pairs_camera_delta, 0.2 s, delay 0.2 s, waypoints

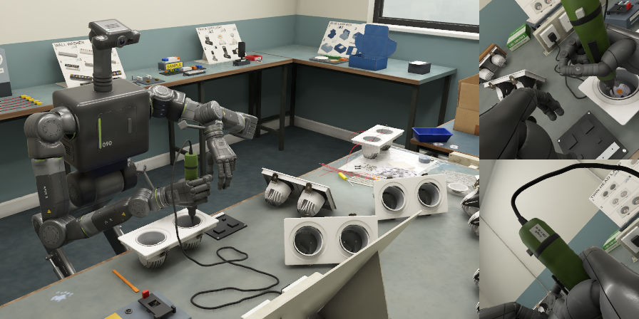R -86 57 1473, 86 -31 41, 44 1 -90, 0, tips 19 36 120, 19 45 118, 6 45 80, -10 41 76, -22 38 73. L -73 70 1576, -8 94 33, -53 -32 79, 57, tips 15 -10 125, 23 -82 125, 6 -83 125, -10 -40 66, -21 -39 60. Base. Camera 1572, 1 -93 -37

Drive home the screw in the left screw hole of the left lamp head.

R: position x=+0 y=+2 z=+1 rotation rx=+0.6 ry=-0.1 rz=+0.1 thumb thumb_x=+2 thumb_y=+26 thumb_z=-11 index index_x=+1 index_y=-9 index_z=-5 middle middle_x=+0 middle_y=-2 middle_z=-7 ring ring_x=+0 ring_y=-1 ring_z=-11 little little_x=+1 little_y=+1 little_z=-14 | L: position x=+0 y=+0 z=+0 grip=+1 thumb thumb_x=+0 thumb_y=+0 thumb_z=+0 index index_x=+0 index_y=+0 index_z=+0 middle middle_x=+0 middle_y=+0 middle_z=+0 ring ring_x=+0 ring_y=+0 ring_z=+0 little little_x=+0 little_y=+0 little_z=+0 | base forward=+0 left=-1 turn_left=+0.0
